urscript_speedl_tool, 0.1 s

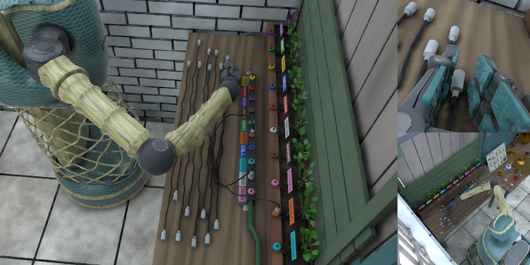R 147 1212 1178, 11 43 90, 99 1 -12, 23. Base. Camera 1246, 0 82 57, 100 0 0

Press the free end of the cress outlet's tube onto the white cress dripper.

speedl(in_tool([-0.011, -0.008, 0.000, 0.00, 0.00, 0.00]), a=5)
rq_move(202)
set_base([0.000, 0.000, 0.00])
